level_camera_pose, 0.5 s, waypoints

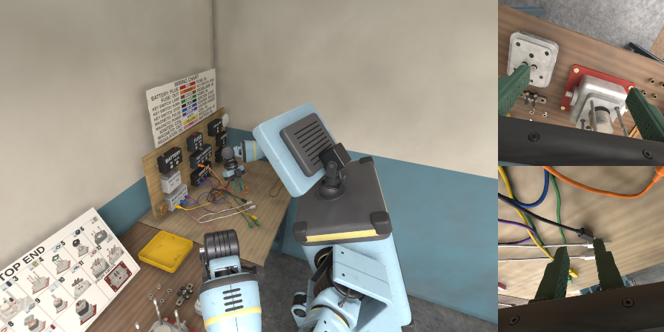R -23 804 1077, 32 89 -33, 72 1 70, 29. L -45 642 371, 0 100 0, -27 0 -96, 110. Base. Camera 870, 2 52 85, 100 -4 0
R494701519532589467572501570029 L489660343500600500473500404110 B500500500

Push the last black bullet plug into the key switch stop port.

R495702519534589469566501575029 L489661343500600500472500404110
